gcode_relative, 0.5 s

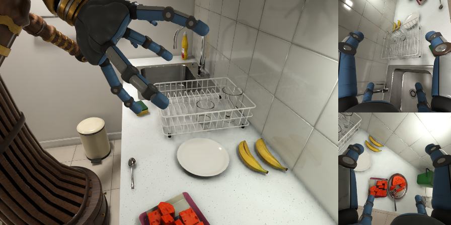R 681 -516 430, 77 -17 -62, -22 -98 0, 195, tips 0 -110 179, 109 0 179, 0 109 179, -109 0 179. L 662 187 378, 57 -65 -50, -79 -61 -9, 195, tips 0 110 179, 110 0 179, 0 -110 179, -110 0 179. Camera 626 -898 593, 14 82 -56, 98 -18 -1

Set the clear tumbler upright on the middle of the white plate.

T1 G91 G1 X14.6 Y21.7 Z-15.6 A-1.6 B1.9 C2.9 S175.7
T1 M100 (thumb) 0.0 12.0 0.0
T1 M100 (index) -12.3 0.0 0.1
T1 M100 (middle) 0.0 -12.2 0.1
T1 M100 (ring) 12.3 0.0 0.1
T2 G91 G1 X0.0 Y0.0 Z-0.1
